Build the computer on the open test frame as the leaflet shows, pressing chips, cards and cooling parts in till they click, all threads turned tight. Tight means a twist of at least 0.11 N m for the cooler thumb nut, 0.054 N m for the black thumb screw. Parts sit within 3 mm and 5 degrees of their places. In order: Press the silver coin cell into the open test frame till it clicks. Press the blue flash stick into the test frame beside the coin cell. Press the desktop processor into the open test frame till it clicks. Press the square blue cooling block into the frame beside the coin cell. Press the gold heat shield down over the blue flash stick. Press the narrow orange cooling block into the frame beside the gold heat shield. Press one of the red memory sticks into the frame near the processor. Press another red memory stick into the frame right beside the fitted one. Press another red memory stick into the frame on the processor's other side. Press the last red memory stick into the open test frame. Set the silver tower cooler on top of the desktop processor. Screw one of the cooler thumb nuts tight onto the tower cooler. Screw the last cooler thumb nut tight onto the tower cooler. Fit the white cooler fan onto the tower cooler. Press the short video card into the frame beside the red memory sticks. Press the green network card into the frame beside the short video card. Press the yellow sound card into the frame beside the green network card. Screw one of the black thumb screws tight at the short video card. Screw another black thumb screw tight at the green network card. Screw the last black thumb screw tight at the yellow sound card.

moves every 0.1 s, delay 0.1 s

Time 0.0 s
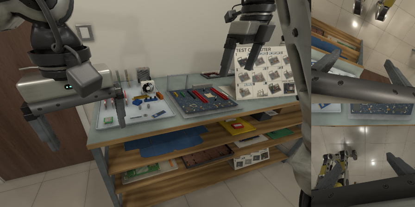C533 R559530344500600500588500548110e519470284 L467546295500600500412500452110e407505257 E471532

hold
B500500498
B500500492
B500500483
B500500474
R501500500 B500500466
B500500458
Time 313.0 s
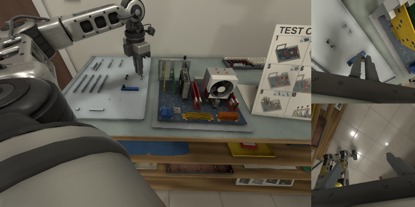C546 R627526200500600500569500428110e560465224 L482570370500600500567500426011e421528333 E546545

L521482508500456500500
L521481508500456500500
L522482507500455500500
L522483507500455500500
L521484508500456500500
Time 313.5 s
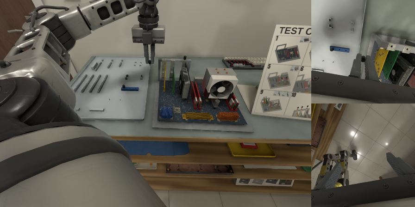C545 R627526200500600500569500428110e560465224 L493561373500600500599500490011e433524340 E546545

L521487508500456500500
L522491508500455500500e523492506
L522496508500455500500e522493505
L521498508501456500500e521494504
L521500507501456500500
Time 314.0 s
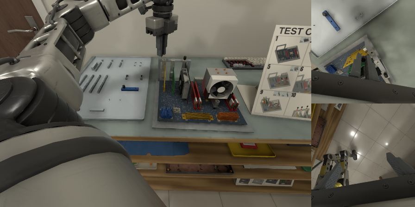C545 R627526200500600500569500428110e559465224 L506554378500600500570500572011e446521343 E546545

L521499507500456500500
L519502507500460500500
L516505506500467500500
L511507504500478500500
L506507502500488500500
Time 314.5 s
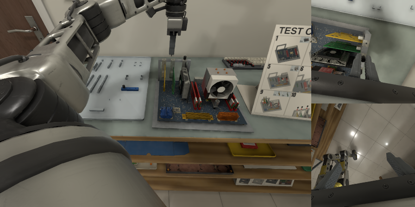C545 R627526200500600500569500428110e559465224 L516555382500600500504500600011e457519345 E546545

hold
hold
hold
L500501500
L500503500
L500506499
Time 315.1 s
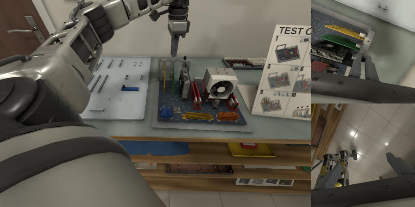C545 R627526200500600500569500428110e559465224 L517557382500600500493500600011e458520345 E546545

L500507499500499500500
L500506500
L500504500
hold
hold
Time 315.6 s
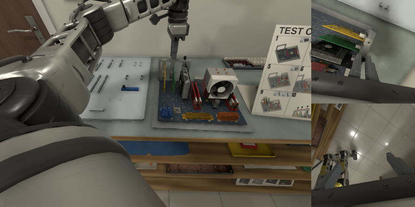C545 R627526200500600500569500428110e560465224 L517559382500600500492500600011e458521345 E546545

L500502500500525500500
L500502500500549500500
L500502500500559500500
L500502500500560500500
L500502500500560500500
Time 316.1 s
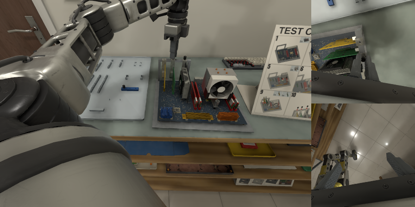C545 R627526200500600500569500428110e560465224 L517559382500600500555500584011e458521345 E546545

L500502500500560500500
L500502500500561500500e500498500
L500502500500561500500
L500502500500560500500
L500502500500560500500
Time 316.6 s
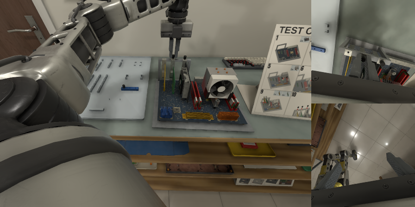C545 R627526200500600500569500428110e559465224 L517559382500600500600500490011e458521345 E546545

L500502499500560500500
L500502500500561500500
L500502500500561500500
L500502500500560500500
L500502500500560500500
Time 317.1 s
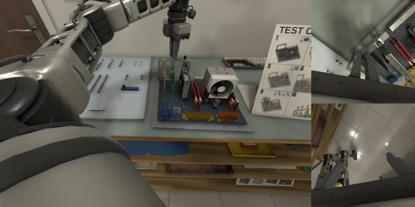C545 R627525200500600500569500428110e559465224 L517559382500600500538500407011e458521345 E546545

L500502499500560500500e499497500
L500502499500561500500
L500502500500561500500
L500502500500560500500
L500501500500560501500
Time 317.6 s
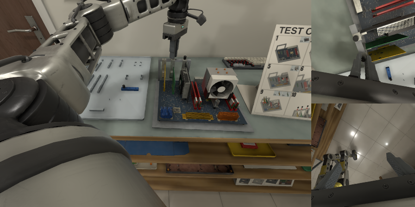C545 R627526200500600500569500428110e559465224 L517559382500600500436500423011e458521345 E546545

L500501499500561501500
L500501499500560500500
L500501499500559500500
L500501500500560500500
L500501500499560500500
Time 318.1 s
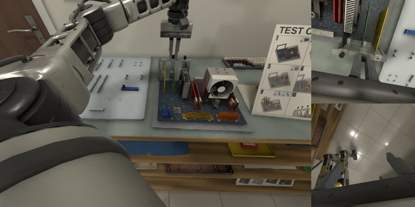C545 R627526200500600500569500428110e560465224 L517559382500600501402500521011e458521345 E546545

L500501499499556501506
L500501499500535501500
L500501500500513500500
hold
L500500500500500500500
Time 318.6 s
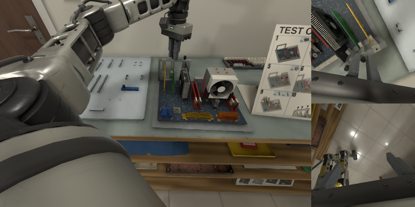C545 R627526200500600500569500428110e559465224 L517560382500600500435500576017e458522345 E546545

L500499500
hold
hold
hold
L500500500500475500500e500497500
L500500500500450500500
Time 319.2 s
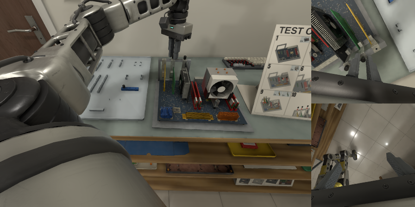C545 R627526200500600500569500428110e559465224 L517559382500600500432500574017e458522345 E546545

L500500500500439500500
L500501500500439500500
L500501500500439500500
L500500500500438500500
L500500500501438500500
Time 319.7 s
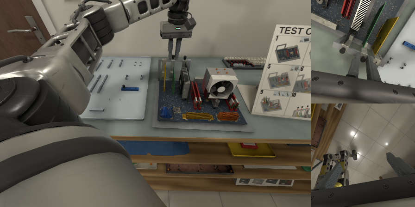C545 R627526200500600500569500428110e559465224 L517560382500600500404500473017e458521345 E546545

L500500500501439500500
L500500500500439500500e498497499
L500500500500438500500
L500500500500438500500
L500500500500439500500
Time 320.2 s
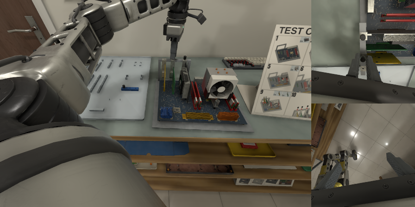C545 R627526200500600500569500428110e560465224 L517560382500600500483500402017e458521345 E546545

L500500500500439500500
L500500500500438500500
L500500500500438500500
L500500500501438500500
L500500500501439500500
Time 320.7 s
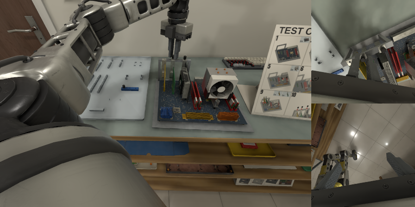C545 R627526200500600500569500428110e559465224 L517560382500600500581500442017e458521345 E546545

L500500500500439500500e500497500
L500500500500438500500
L500500500500438500500
L500500500500439500500
L500500500500439500500
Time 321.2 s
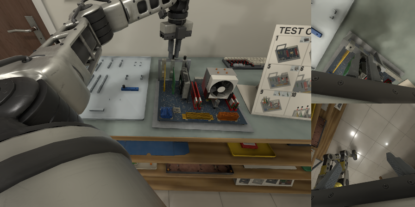C545 R627526200500600500569500428110e559465224 L517560382500600500588500548017e458521345 E546545

L500500500500438500500
L500500500500438500500
L500500500500438500500
L500500500500443500491
L500500500500464500500e498497499
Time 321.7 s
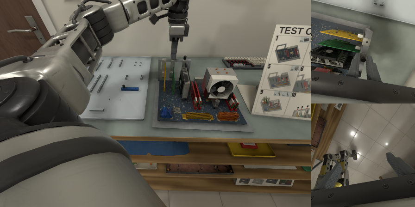C545 R627526200500600500569500428110e559465224 L517560382500600500495500600014e458522345 E546545

L500500500500486500500
hold
hold
hold
L500500499500525500500
L500500500500550500500
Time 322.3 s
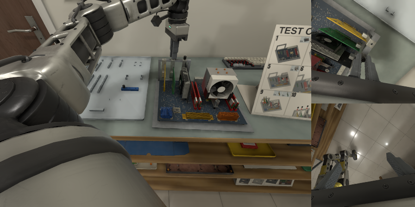C545 R627526200500600500569500428110e559465224 L517560382500600500474500596011e458521345 E546545

L500500500500561500500
L500500500500562500500
L500500500500562500500
L500500499500561500500
L500500499500561500500
